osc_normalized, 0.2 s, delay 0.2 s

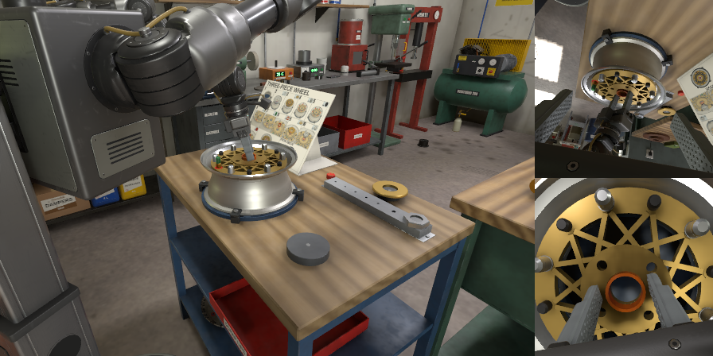R 463 -169 141, 12 -21 -97, -86 -51 0, 52. L 535 110 307, -21 -60 -77, 94 -33 0, 110. Base. Camera -295 -621 477, 80 42 -43, 46 -89 -1

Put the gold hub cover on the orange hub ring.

[0.033, -0.064, 0.100, 0.013, 0.006, -0.014, 0.06, 0.000, 0.000, 0.000, 0.000, 0.000, 0.000, -1.00, 0.000, 0.000, 0.000]
